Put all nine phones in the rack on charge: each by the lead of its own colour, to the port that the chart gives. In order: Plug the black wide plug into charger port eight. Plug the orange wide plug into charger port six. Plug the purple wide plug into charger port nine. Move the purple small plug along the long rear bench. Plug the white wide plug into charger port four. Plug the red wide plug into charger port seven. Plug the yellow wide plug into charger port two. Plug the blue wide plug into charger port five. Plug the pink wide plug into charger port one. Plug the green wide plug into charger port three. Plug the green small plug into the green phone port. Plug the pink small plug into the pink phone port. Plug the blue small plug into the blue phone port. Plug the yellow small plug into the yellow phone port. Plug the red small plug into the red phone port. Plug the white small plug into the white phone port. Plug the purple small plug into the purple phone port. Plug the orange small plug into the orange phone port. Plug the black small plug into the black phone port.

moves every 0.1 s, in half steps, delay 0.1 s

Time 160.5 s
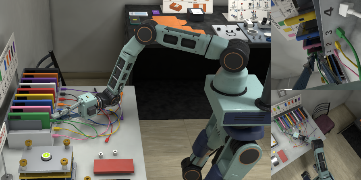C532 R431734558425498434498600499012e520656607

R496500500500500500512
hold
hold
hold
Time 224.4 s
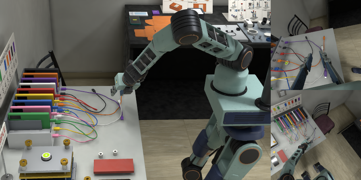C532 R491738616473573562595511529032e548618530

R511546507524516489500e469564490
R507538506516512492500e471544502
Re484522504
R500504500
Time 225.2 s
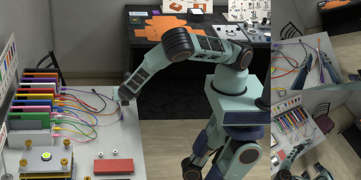C532 R493746618485564575598500520032e542632527

R480522578503498501500
R483522570503496501500
R486524561
R488530547
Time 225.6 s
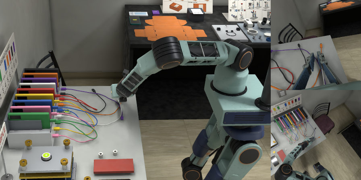C532 R489751634484562577598500521014e535642530

R492530535
R495528525
R496524512
R500520504503500501507
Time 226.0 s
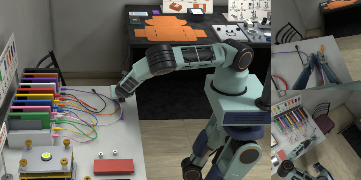C532 R487758641483562577598500521014e530652534

R504512500
R509504501500498500500
R511504500
R515504499
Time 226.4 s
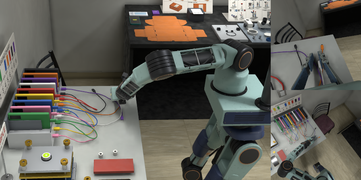C532 R488759642482561577598501522022e531654533

R512504491
R507504485
R505504479
R506504476
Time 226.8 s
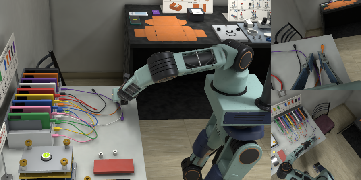C532 R490759640482561577598500522021e532655530

R506504476
R504504475
R503504473
R504504475
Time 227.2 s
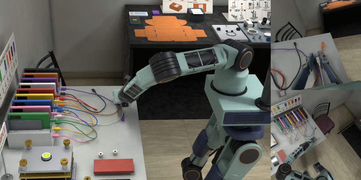C532 R491759636482561577598500522021e534654528

R504504482
hold
hold
hold
R502504489
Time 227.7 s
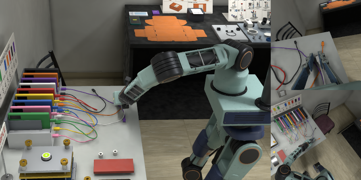C532 R492759633482561577598500522021e535653526

R505504479
R506504476
R505504479
R503504486
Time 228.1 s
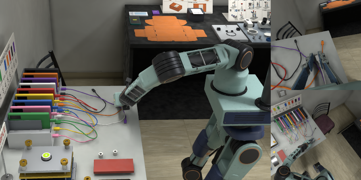C532 R493759630482561577598500522021e537652525

hold
hold
hold
R500504496497500499490
R500504496497500499490
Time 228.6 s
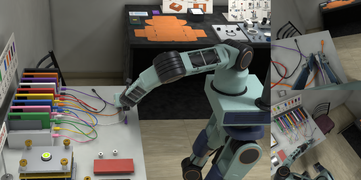C532 R493759629482561577598500522021e537652524

R501504497499500498490
R502504499500500500493
R502504499498500501493
R502504499497500499494
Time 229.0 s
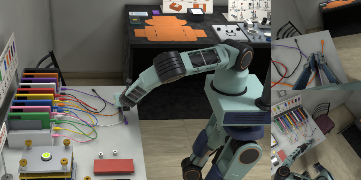C532 R493759629482561577598501522013e537652524

R498504505499500498500
R493502515
R491502527
R490502531
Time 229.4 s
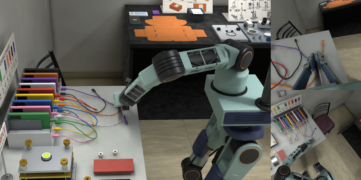C532 R492759631483562577598500522012e536651525

R492502524500500500510
R496502512500500500507
hold
hold
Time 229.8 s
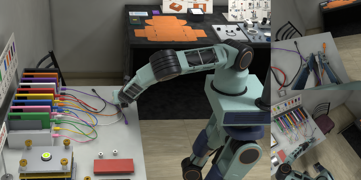C532 R491759634483562577598500522020e534652528

hold
hold
R500504496
R503504484
R503504480
